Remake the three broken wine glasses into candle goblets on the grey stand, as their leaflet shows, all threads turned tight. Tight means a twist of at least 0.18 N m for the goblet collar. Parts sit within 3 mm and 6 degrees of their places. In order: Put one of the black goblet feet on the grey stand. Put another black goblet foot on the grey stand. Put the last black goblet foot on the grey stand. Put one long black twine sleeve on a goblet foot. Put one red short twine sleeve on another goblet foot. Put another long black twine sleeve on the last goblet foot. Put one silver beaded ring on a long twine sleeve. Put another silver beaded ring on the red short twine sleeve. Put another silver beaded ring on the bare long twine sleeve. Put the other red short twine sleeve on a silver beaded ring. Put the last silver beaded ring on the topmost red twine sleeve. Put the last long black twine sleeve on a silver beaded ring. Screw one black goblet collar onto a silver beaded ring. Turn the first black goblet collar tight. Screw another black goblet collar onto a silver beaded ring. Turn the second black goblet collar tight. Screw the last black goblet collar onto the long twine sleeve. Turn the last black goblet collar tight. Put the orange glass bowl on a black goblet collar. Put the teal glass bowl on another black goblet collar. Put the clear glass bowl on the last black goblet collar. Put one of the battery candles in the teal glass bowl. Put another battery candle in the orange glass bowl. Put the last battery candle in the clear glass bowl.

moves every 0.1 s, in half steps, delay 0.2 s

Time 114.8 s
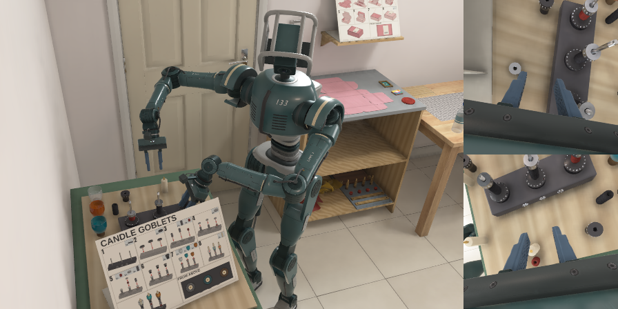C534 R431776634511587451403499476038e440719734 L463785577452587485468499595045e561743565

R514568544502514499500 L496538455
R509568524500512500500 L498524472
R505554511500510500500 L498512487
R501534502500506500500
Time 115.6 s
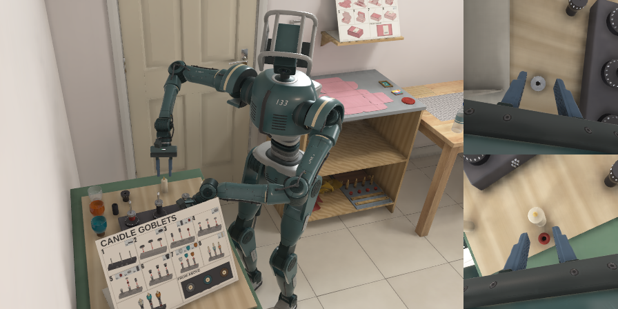C534 R437796649503587450400500493038e446718745 L462797563452586484468499595045e563746566

R498520501
R498542501
R500550500
R500546500
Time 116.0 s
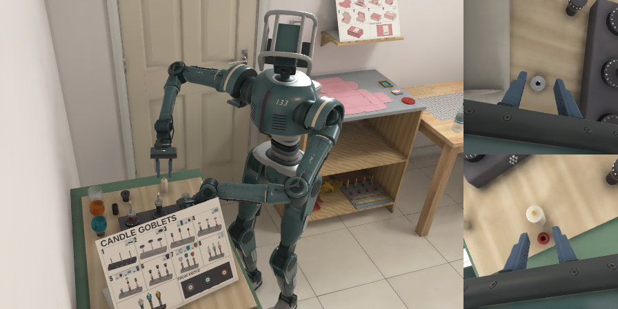C534 R437800650503587450400500493038e446719744 L462797563452586484468500595045e563746566

R500532500
R500518500
hold
hold
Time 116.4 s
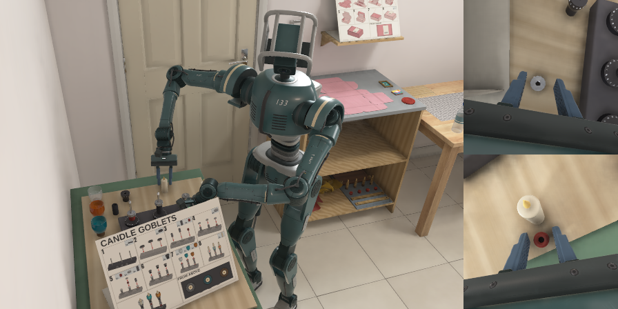C534 R436808649503587450400500493038e444722741 L462797563452586484468500595045e563746566

R500500500500502500473
hold
hold
hold
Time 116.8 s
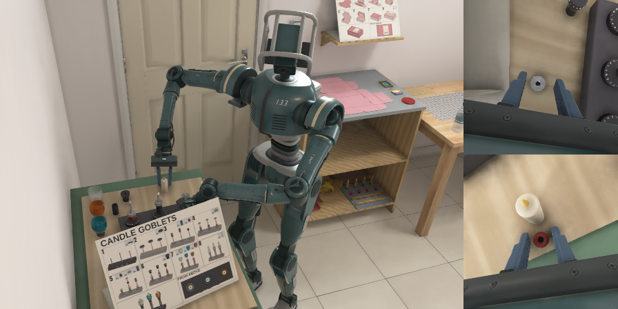C534 R436809649503587450400500493026e444723741 L462797563452586484468500595045e563746566

hold
hold
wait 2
R500476500500502500500
R501450497500506500500
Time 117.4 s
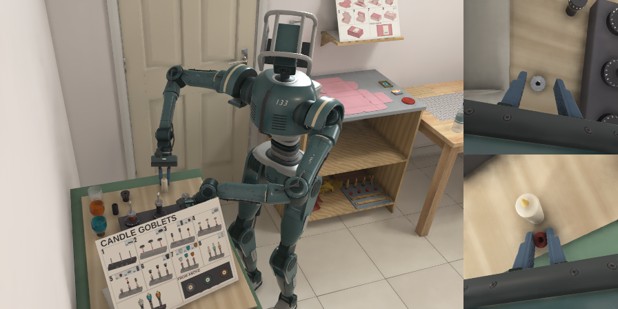C534 R436809649503587450400500493020e444723741 L462797563452586484468500595045e563746566

R503424492500516500500
R507408486500524500500
R508404479500528500500
R507408472500528500500
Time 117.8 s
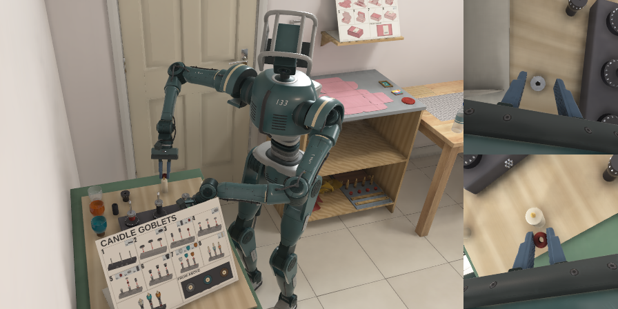C534 R437796648499587450400500502020e446719744 L462797563452586484468500595045e563746566

R507414459500528500500
R507424446500528500500e472500456
R507438432500526500500
R506448420500526500500
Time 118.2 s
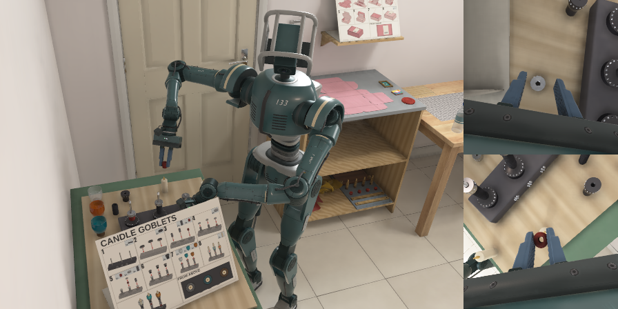C534 R439776641488587451403500523020e445717743 L462797563452586484468500595045e563746566

R505466413500528500500
R504478407500528500500
R505490404500528500500
R503496403498528501500
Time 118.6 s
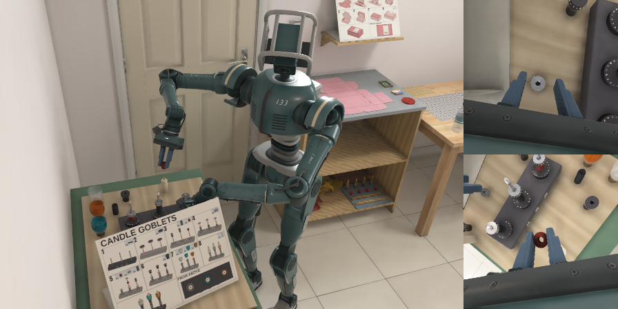C534 R440766621478587456411500545020e435720718 L462797563452586484468500595045e563746566

R503500410499526503500
R503502423499522503500
R502502444498516501500e507498430
R501502464500510500500
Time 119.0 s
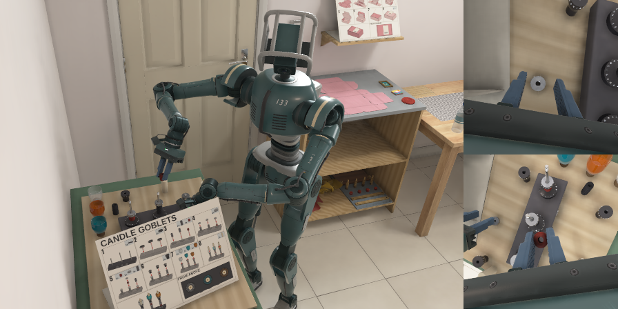C534 R441766601469587461421499562020e435724694 L462797563452586484468500595045e563746566

R501500484500506500500
hold
R500500500
hold
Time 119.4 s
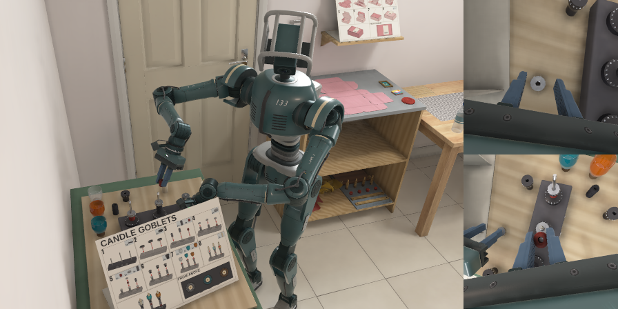C534 R442766597467587463425500566020e435723688 L462797563452586484468500595045e563746566

R499502498
R490504489
R482508480
R482512480
R489514485
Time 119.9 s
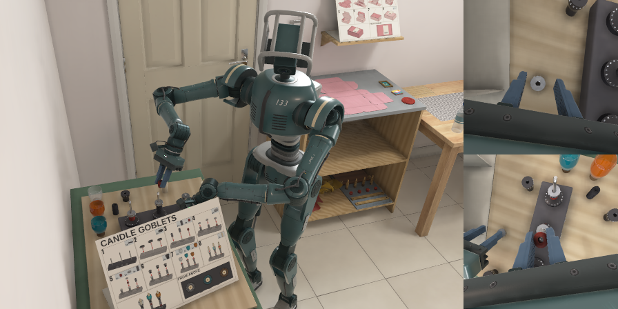C534 R440766595467587463425500566020e436723687 L462797563452586484468500595045e563746565

R495514494
R497514499
R500516500
R500518500
